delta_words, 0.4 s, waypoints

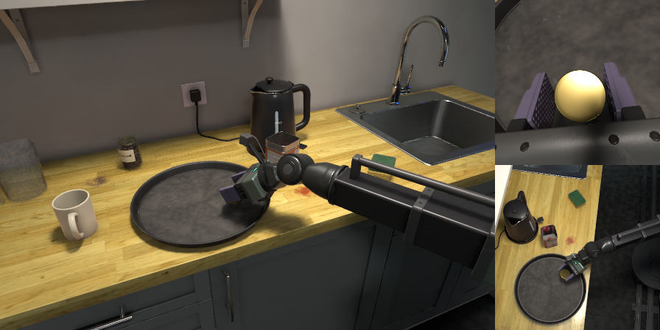R -51 482 704, -78 50 37, 42 0 91, 53. Base. Camera 552, -2 51 86, 100 3 0

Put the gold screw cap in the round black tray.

R left 49 down 30 near 11 tipnear 5 ccw 3 tipright 10 close 5 B500500500
